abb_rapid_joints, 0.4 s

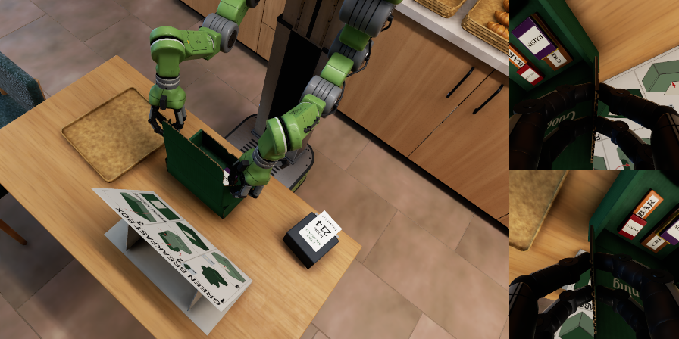R joints -13 -4 58 73 133 140 20, 550 -60 199, 27 18 -95, -54 84 0, 0, tips 18 -7 144, 18 5 143, -18 6 143, -18 -6 144. L joints 8 -11 70 65 139 140 0, 550 211 201, 27 -18 -95, 56 83 0, 0, tips 18 7 143, 18 -5 143, -18 -6 143, -18 6 143. Torso joints 735. Base. Camera 911 427 1084, -43 -22 -88, -64 76 12
T_ROB_R: MoveAbsJ [-13.2,-4.4,58.2,73.1,132.9,139.7,19.6], vmax, fine, tool0;
T_ROB_R: g_MoveTo 0.0;
T_ROB_R: Set_thumb [18.4,-6.9,143.6];
T_ROB_R: Set_index [18.4,5.0,143.4];
T_ROB_R: Set_middle [-18.4,5.8,143.4];
T_ROB_R: Set_ring [-18.4,-6.3,143.6];
T_ROB_L: MoveAbsJ [8.2,-10.9,69.6,65.1,139.1,140.0,-0.3], vmax, fine, tool0;
T_ROB_L: g_MoveTo 0.0;
T_ROB_L: Set_thumb [18.4,7.0,143.2];
T_ROB_L: Set_index [18.4,-5.1,142.7];
T_ROB_L: Set_middle [-18.4,-6.3,143.2];
T_ROB_L: Set_ring [-18.4,5.8,143.1];
Set_torso [734.8];
Set_base [0.0,0.0,0.0];

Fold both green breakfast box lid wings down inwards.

T_ROB_R: MoveAbsJ [-19.7,-3.9,55.7,76.4,122.5,140.7,42.3], vmax, fine, tool0;
T_ROB_R: Set_thumb [18.4,20.1,125.7];
T_ROB_R: Set_index [18.4,-32.8,112.4];
T_ROB_R: Set_middle [-18.4,-32.0,113.3];
T_ROB_R: Set_ring [-18.4,31.7,113.6];
T_ROB_L: MoveAbsJ [2.3,-13.6,66.3,74.2,132.2,138.5,24.9], vmax, fine, tool0;
T_ROB_L: Set_thumb [18.4,-18.9,126.1];
T_ROB_L: Set_index [18.4,30.3,115.1];
T_ROB_L: Set_middle [-18.4,31.4,113.6];
T_ROB_L: Set_ring [-18.4,-31.8,113.7];
Set_base [0.1,0.0,0.0];
